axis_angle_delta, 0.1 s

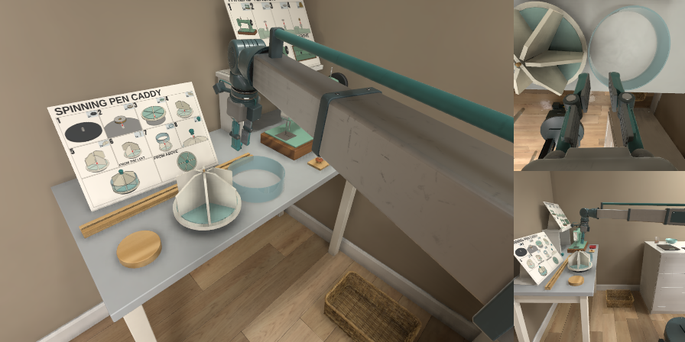R 906 -293 191, 16 -4 -99, 9 -99 5, 24. Base. Camera 402 121 541, 60 -57 -56, -68 -73 2

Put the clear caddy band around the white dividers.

position: -1.8 -6.8 -3.1; rotation: 0.01 -0.42 -0.91 15.7
base: 0.0 0.0 0.0
